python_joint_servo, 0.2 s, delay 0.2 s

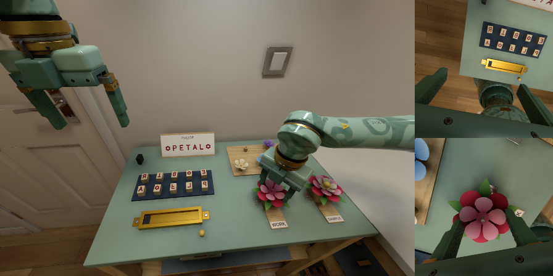R joints 112 67 -105 133 -122 100 -83, 395 -271 68, -1 0 -100, -88 -47 1, 66. L joints 139 31 -98 93 163 -123 95, 490 137 310, 0 0 -100, -18 -98 0, 110. Torso joints 222. Base. Camera 202 -20 465, 75 -18 -63, -24 -97 0
right.servo_j([1.960, 1.165, -1.831, 2.315, -2.137, 1.747, -1.453])
right.gripper.move(0.066)
left.servo_j([2.421, 0.536, -1.708, 1.623, 2.846, -2.139, 1.655])
left.gripper.move(0.110)
torso.move(0.222)
base.move(0.000, 0.000, 0.000)

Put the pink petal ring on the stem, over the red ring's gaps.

right.servo_j([1.956, 1.166, -1.832, 2.317, -2.140, 1.743, -1.449])
right.gripper.move(0.078)
